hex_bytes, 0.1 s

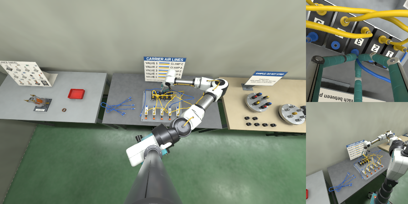R 105 1034 531, -16 99 -2, -98 -16 13, 2, tips 0 -8 199, 5 6 199, -4 6 199. Base. Head -28 69. Camera 1139, 0 93 36, 100 0 0

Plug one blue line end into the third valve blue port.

7FC80D7D6800800800E0A800800800800800800800800800800800800800800
